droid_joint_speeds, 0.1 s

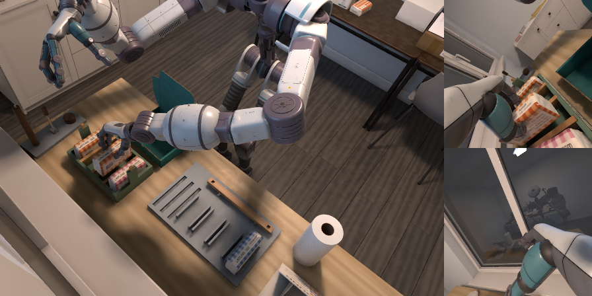R joints 81 18 -13 99 56 -82 56, 820 -56 589, 9 82 -56, 99 -2 13, 119, tips 21 -14 152, 30 130 154, 6 130 155. L joints 113 27 -112 90 95 -21 -35, 782 -86 153, 37 -9 -93, -3 99 -11, 33, tips 21 -30 154, 34 -83 155, 9 -83 155. Torso joints 490. Camera 1156 614 1230, -51 -31 -81, -64 76 11

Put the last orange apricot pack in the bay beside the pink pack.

[0.00, 0.00, 0.00, 0.00, 0.00, 0.00, 0.00, 0.00, 0.000, 0.000, 0.000, 0.000, 0.000, 0.000, 0.000, 0.000, 0.000, -0.01, -0.02, -0.08, 0.01, -0.15, 0.09, 0.18, 0.85, 0.000, 0.000, 0.000, 0.000, 0.000, 0.000, 0.000, 0.000, 0.000, 0.000]
